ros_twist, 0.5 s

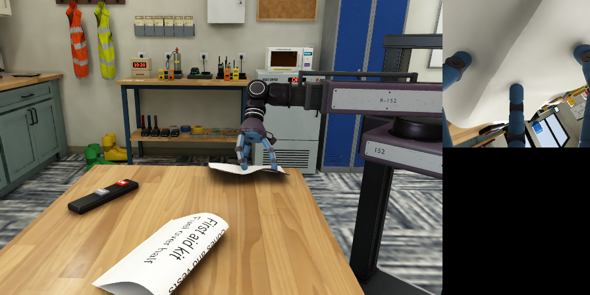R 485 -304 912, 54 35 -76, 43 66 62, 86, tips 0 -65 147, 69 40 147, -7 4 147. Camera 1148 289 1260, -65 -69 -31, -73 68 1

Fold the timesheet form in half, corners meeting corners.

twist: {linear: {x: 0.000, y: -0.002, z: 0.030}, angular: {x: 0.11, y: -0.12, z: -0.02}}
gripper: {position: 0.086}
thumb: {thumb_x: 0.000, thumb_y: 0.000, thumb_z: 0.000}
index: {index_x: 0.000, index_y: 0.000, index_z: 0.000}
middle: {middle_x: 0.000, middle_y: 0.000, middle_z: 0.000}
